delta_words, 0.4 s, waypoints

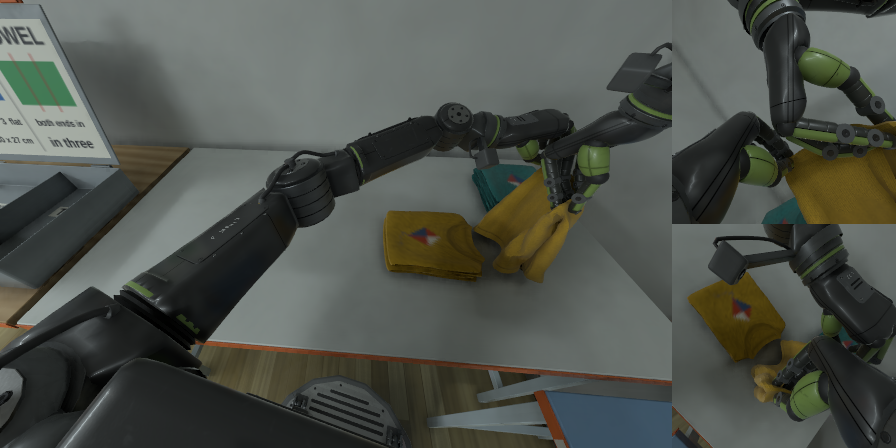R 368 248 276, 10 90 -42, -20 43 88, 3, tips 10 29 124, 21 46 124, 2 48 126, -13 49 122, -27 50 110. L 418 234 378, 74 67 -6, -66 75 4, 0, tips 16 -43 123, 19 -54 126, 5 -53 125, -13 -47 122, -28 -49 109. Base. Camera 459, 0 73 68, 100 0 0

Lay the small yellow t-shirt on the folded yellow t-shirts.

R left 129 down 35 away 12 tipaway 3 ccw 17 tipleft 1 close 3t509536485i498484492m503488494r501495498l499500500 L left 154 down 39 away 25 tipaway 2 cw 4 tipleft 13t504471485i500520491m500508496r500500500l500500500 B500500500
